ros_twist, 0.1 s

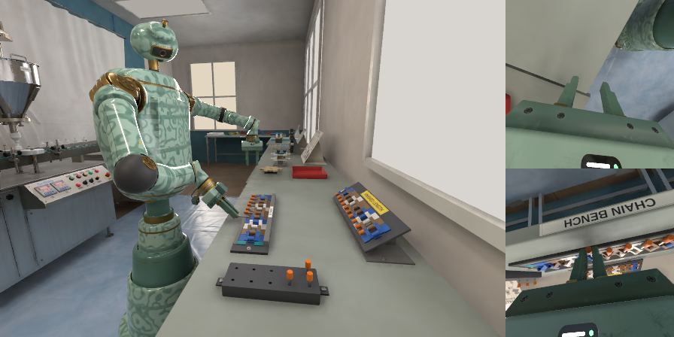R 377 -142 30, 71 0 -70, 1 100 0, 10. L 377 339 119, -1 0 -100, -98 -21 0, 42. Base. Camera 555 -914 365, -14 97 -21, 99 14 -2

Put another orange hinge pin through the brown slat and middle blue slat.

right_twist: {linear: {x: 0.017, y: 0.005, z: -0.005}, angular: {x: 0.00, y: 0.00, z: 0.00}}
right_gripper: {position: 0.000}
left_twist: {linear: {x: 0.000, y: 0.000, z: 0.000}, angular: {x: 0.00, y: 0.00, z: 0.00}}
left_gripper: {position: 0.042}
cmd_vel: {linear: {x: 0.000, y: 0.000}, angular: {z: 0.00}}
